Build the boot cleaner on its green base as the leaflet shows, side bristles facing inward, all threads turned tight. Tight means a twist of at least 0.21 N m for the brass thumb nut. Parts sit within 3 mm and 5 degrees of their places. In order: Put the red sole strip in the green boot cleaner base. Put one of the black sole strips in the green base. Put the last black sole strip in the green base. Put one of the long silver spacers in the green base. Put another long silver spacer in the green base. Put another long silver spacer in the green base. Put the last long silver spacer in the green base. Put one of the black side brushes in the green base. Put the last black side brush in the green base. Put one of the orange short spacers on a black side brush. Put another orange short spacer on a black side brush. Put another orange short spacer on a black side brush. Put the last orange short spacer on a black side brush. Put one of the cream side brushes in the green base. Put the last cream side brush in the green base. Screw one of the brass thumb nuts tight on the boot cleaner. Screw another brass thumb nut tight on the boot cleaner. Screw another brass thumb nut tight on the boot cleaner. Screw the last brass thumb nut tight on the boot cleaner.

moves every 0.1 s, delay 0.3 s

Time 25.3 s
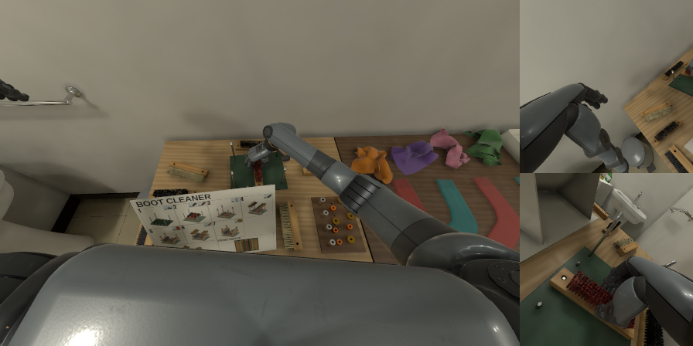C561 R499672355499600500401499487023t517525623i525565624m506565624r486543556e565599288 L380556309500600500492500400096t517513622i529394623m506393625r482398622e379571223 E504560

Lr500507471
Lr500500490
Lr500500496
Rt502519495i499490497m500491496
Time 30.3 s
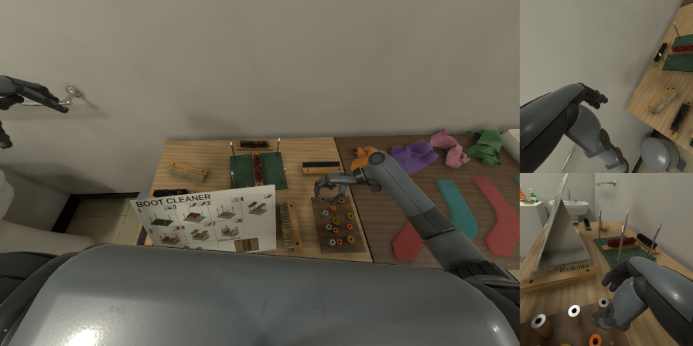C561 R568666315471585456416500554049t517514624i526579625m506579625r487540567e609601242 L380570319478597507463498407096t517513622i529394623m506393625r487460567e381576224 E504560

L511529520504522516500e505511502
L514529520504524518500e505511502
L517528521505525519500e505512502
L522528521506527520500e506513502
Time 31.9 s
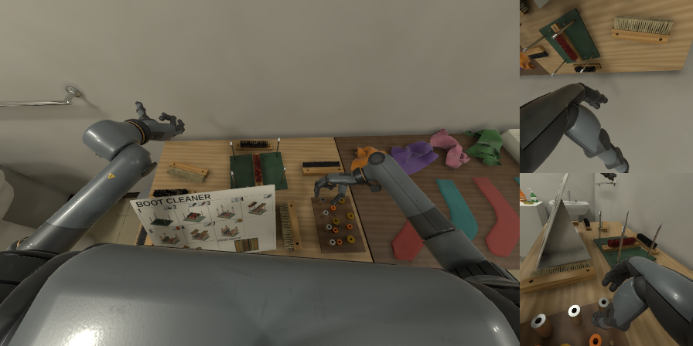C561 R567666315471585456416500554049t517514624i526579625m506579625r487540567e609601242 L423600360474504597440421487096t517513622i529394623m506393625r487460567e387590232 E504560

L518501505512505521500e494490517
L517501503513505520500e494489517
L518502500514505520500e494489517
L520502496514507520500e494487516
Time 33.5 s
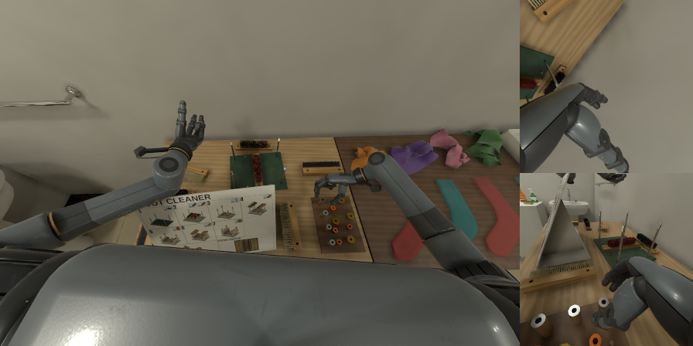C561 R567666315471585456416500554049t517514624i526579625m506579625r487540567e609601242 L446598361514452587498413452096t517513622i529394623m506393625r487460567e381581249 E504560

L525501508502511511500
L533502510504515515500
L540504510505519519500
L546506508506523524500e504493528
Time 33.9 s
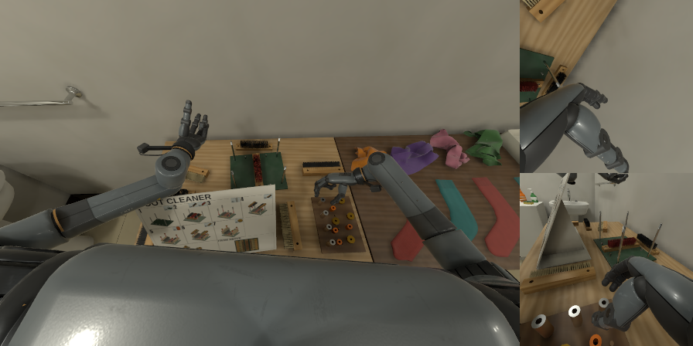C561 R568666315472585456416500554049t517514624i526579625m506579625r487540567e609601242 L451598363523452585501413451096t517513622i529394623m506393625r487460567e382581251 E504560

L549510506507525528500e505490532
L550515505509527532500e507489534
L547520502510529535500e509487536
L540525501510530538500
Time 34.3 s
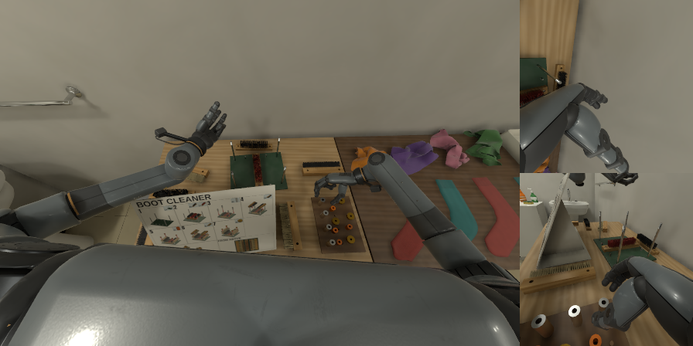C561 R568666315472585456416500554049t517514624i526579625m506579625r487540567e609601242 L471601366560458568511420442096t517513622i529394623m506393625r487460567e384581260 E504560

L531530500511530540500
L520532502511529541500
L507533504511527541500e513473534
L493530508511525540500e512472529
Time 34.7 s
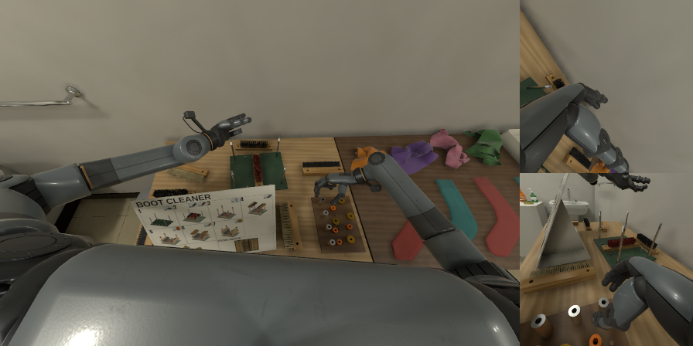C561 R568666315472585456416500554049t517514624i526579625m506579625r487540567e609601242 L491611366595492531520439424096t517513622i529394623m506393625r487460567e388576275 E504560

L484528511509524539500e513474526
L476521514508521537500e512474522
L471515516507517533500e511473519
L469509516505514529500e510477515
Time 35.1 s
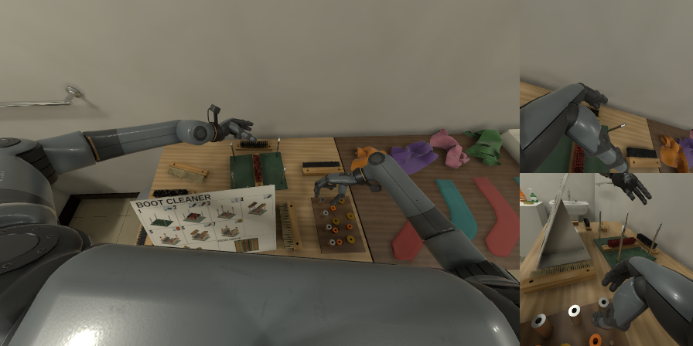C561 R568666315471585456416500554049t517514624i526579625m506579625r487540567e609601242 L494627366588547496515464408096t517513622i529394623m506393625r487460567e393567288 E504560

L471503515504511524500e507480510
L476500512503508518500e506484508
L482500509502505513500
L491499505501502507500
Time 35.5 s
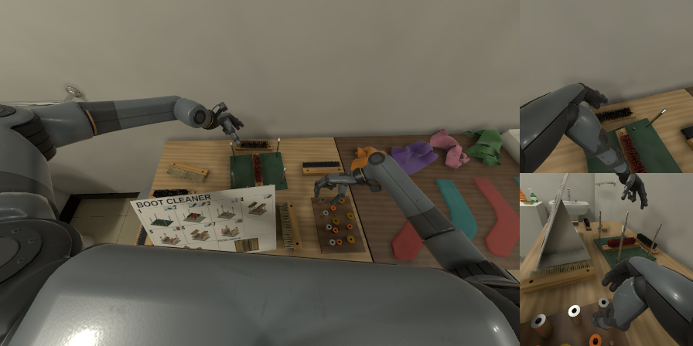C561 R568666315471585456416500554049t517514624i526579625m506579625r487540567e609601242 L481635372555582484505478403096t517513622i529394623m506393625r487460567e397557296 E504560

L497500501
hold
L500500500500500500500
hold
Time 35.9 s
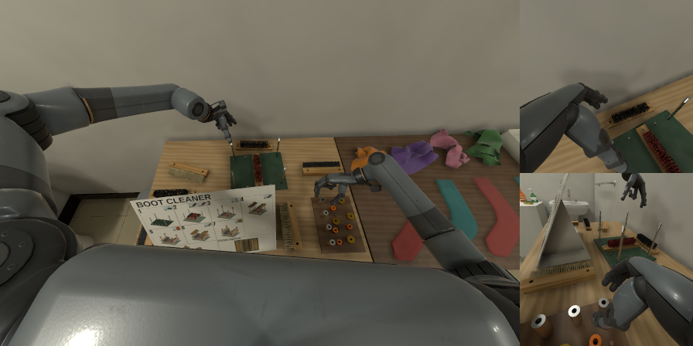C561 R568666315471585456416500554049t517514624i526579625m506579625r487540567e609601242 L474635375541590484501481402096t517513622i529394623m506393625r487460567e399551299 E504560

L501499500t500496501i500503501m500504500
L501497500500500501500t500491502i499509501m500509500
L501496501t500489501i499511501m500512500
L503497503501500502500t500488501i499512500m500512500
L507500506502500504500t500488500i499511500m500512500
L511504509502501506500t500488500i499512500m500512500
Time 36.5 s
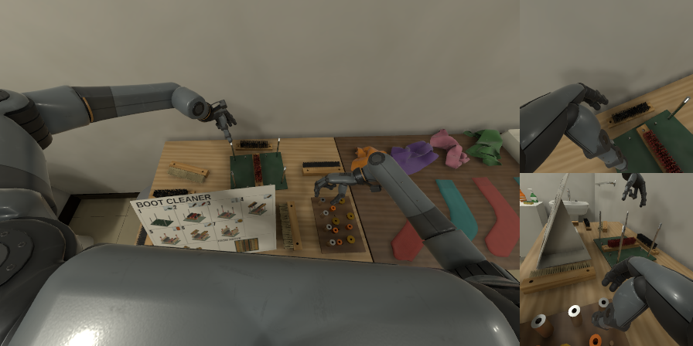C561 R568666315471585456416500554049t517514624i526579625m506579625r487540567e609601242 L474634376540590484501482402091t517507623i528401625m506399625r487460567e400551299 E504560

L514508512502501506500t500488500i499512500m500512500
L516511514503500507500t500488500i499511500m500512500
L517513515503501508500t500489500i499512500m500512500
L518515515503501507500t500491500i500505500m500507500
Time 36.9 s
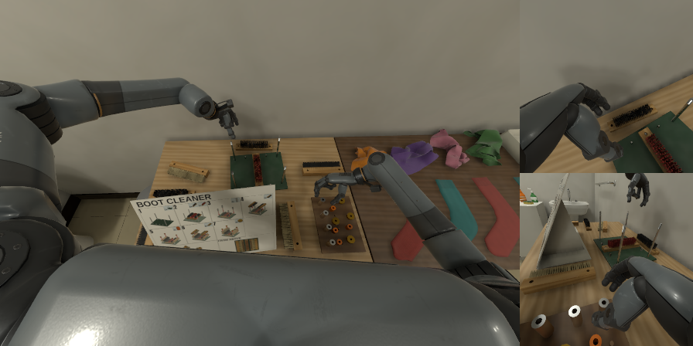C561 R568666315472585456416500554049t517514624i526579625m506579625r487540567e609601242 L478635379534593485502484401061t517492624i527415625m506414625r487460567e403550302 E504560

L517516515504501507500t500497500i499505500m500505500
L516517514504501507500t500498500i500503500m500503500
L515518513503501507500t500501500i500502500m500501500
L514520512503501507500t500492499i500505499m500504499r500500499
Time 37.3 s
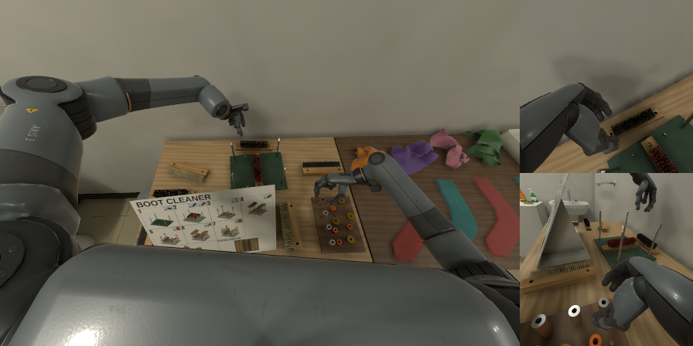C561 R568666315472585456416500554049t517514624i526579625m506579625r487540567e609601242 L485641385524596489502488401037t517480624i526427625m506427625r487460567e414553309 E504560

L512522510504501507500t500497500i500501500m500501500r500500501
L510524508504501507500t500494499i500503499m500503499r500500499
L508524507503501506500t500501500i500498500m500499500r500500501
L506523505503501505500
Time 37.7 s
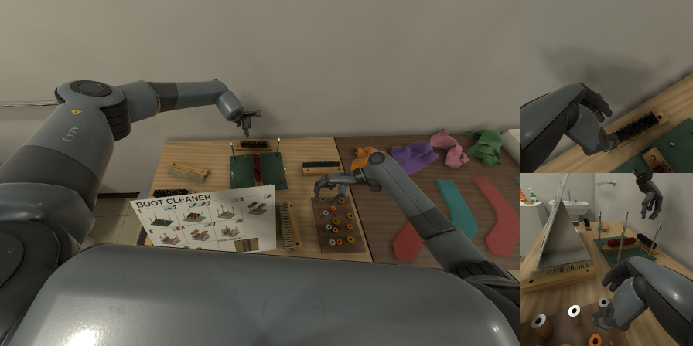C561 R568666315472585456416500554049t517514624i526579625m506579625r487540567e609601242 L491650390514599493501492400030t517477624i526431624m506430624r487460566e426558314 E504560

L504522503503501505500
L503519502503501504500
L502516501502501503500
L501514500501501502500
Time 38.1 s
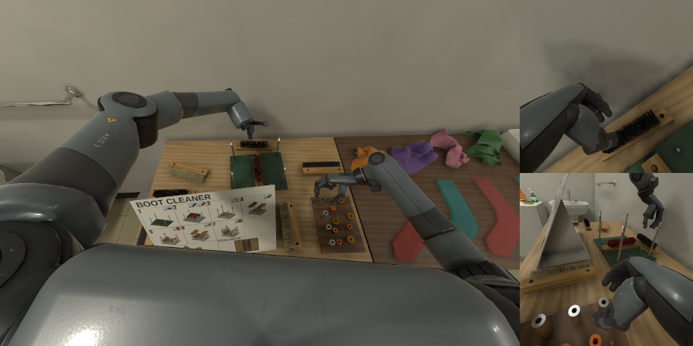C561 R568666315472585456416500554049t517514624i526579625m506579625r487540567e609601242 L493660393505600497500497400030t517476623i526430624m506430624r487460567e437564315 E504560

L500511500501501502500
L500507500
L500504500501500501500
hold
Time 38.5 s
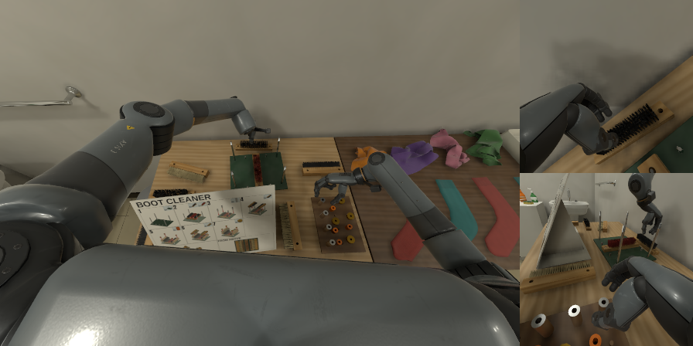C561 R568666315471585456416500554049t517514624i526579625m506579625r487540567e609601242 L494667393501600499499499400030t517476623i526429624m506429624r487460567e444569314 E504560

L499501499
L499500500
hold
hold
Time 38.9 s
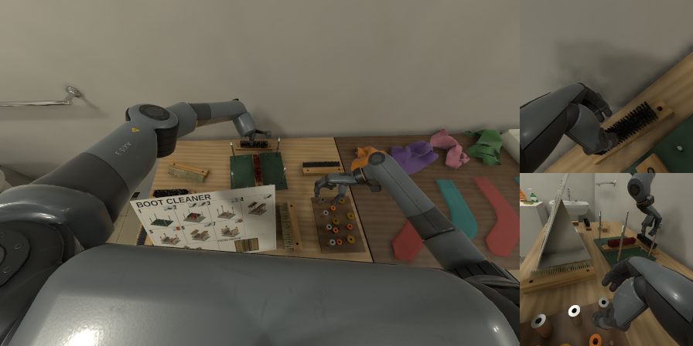C561 R568666315471585456416500554049t517514624i526579625m506579625r487540567e609601242 L494669394500600500499500400030t517476623i526429624m506429624r487460567e445570314 E504560

L504502498499500499500
L508504497499500498500
L507510498500500498500
L505515499
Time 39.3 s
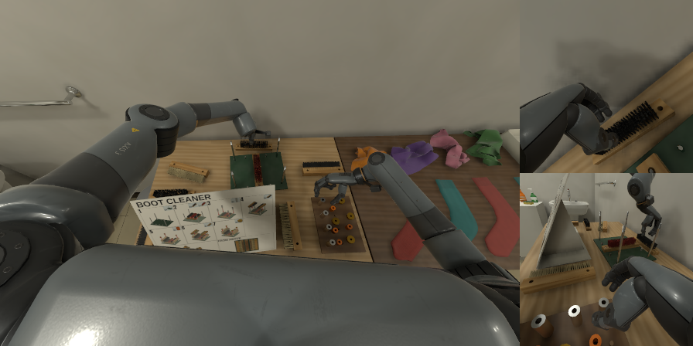C561 R568666315471585456416500554049t517514624i526579625m506579625r487540567e609601242 L494669394500600500499500400030t517476623i526429624m506429624r487460567e445570314 E504560

L502514499500500499500
L501511499
L500505501
hold
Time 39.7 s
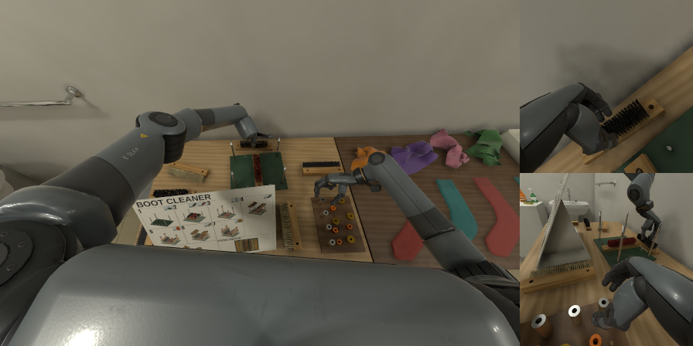C561 R568666315471585456416500554049t517514624i526579625m506579625r487540567e609601242 L497674393502600499499499400031t517477623i526429624m506429624r487460567e448574313 E504560

L499500500
hold
hold
hold
Lt500495500i500504500m500504500
